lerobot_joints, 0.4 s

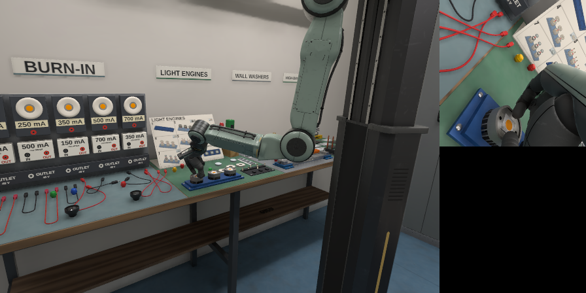R joints 26 -1 99 -36 -75 31, 431 -303 846, -27 -18 -95, 49 -87 2, 12, tips 23 34 128, 24 77 130, 8 54 79, -13 50 70. Torso joints 750. Base. Camera 400 723 1233, -6 -97 -24, -100 6 2
{"j1.pos": 25.8, "j2.pos": -0.8, "j3.pos": 98.6, "j4.pos": -36.1, "j5.pos": -75.4, "j6.pos": 31.2, "grip.pos": 10, "thumb_x.pos": 22.6, "thumb_y.pos": 34.3, "thumb_z.pos": 128.5, "index_x.pos": 23.6, "index_y.pos": 77.2, "index_z.pos": 130.1, "middle_x.pos": 7.9, "middle_y.pos": 53.5, "middle_z.pos": 79.1, "ring_x.pos": -13.3, "ring_y.pos": 50.3, "ring_z.pos": 70.4, "t1.pos": 750.0, "forward.pos": 0.0, "left.pos": 0.0, "turn_left.pos": 0.0}

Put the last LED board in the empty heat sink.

{"j1.pos": 25.9, "j2.pos": -0.9, "j3.pos": 99.4, "j4.pos": -36.0, "j5.pos": -75.8, "j6.pos": 30.7, "grip.pos": 12, "thumb_x.pos": 23.0, "thumb_y.pos": 33.0, "thumb_z.pos": 129.1, "index_x.pos": 23.6, "index_y.pos": 76.6, "index_z.pos": 130.3, "middle_x.pos": 7.9, "middle_y.pos": 53.1, "middle_z.pos": 79.4, "ring_x.pos": -13.3, "ring_y.pos": 49.9, "ring_z.pos": 70.7, "t1.pos": 749.9, "forward.pos": 0.0, "left.pos": 0.0, "turn_left.pos": 0.0}
